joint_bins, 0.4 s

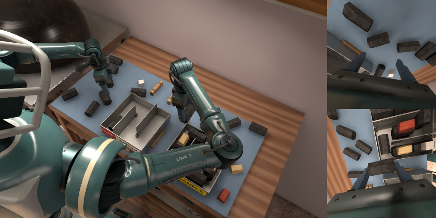R joints 74 56 -72 100 -105 106 -36, 459 -336 165, -5 -20 -98, -97 23 0, 70. L joints 84 19 -93 77 -95 76 -14, 536 44 107, 7 -11 -99, 95 30 4, 87. Torso joints 459. Base. Camera -118 -409 944, 57 17 -80, 30 -95 1

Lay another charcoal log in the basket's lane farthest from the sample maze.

155 93 88 139 148 118 188 151 120 125 135 74 135 115 125 201 128 128 128 128
